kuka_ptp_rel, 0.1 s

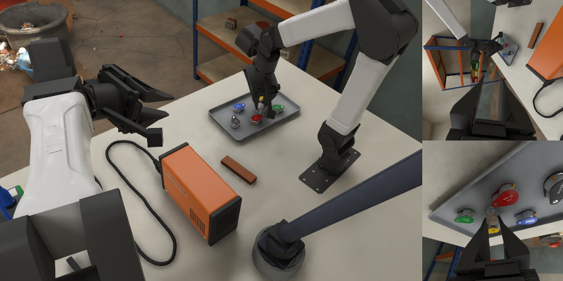R joints 0 -3 130 38 104 28, 325 -321 24, 26 -24 -93, 51 85 -8, 24. L joints 21 -15 114 33 35 48, 278 50 259, 11 -91 -39, 4 40 -92, 33. Camera -106 310 649, 49 -49 -72, -68 -73 3

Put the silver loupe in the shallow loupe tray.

R: PTP_REL {A1 0.07, A2 0.35, A3 0.00, A4 -0.30, A5 0.18, A6 0.15}
R: GRIP(34.6)
L: GRIP(32.8)
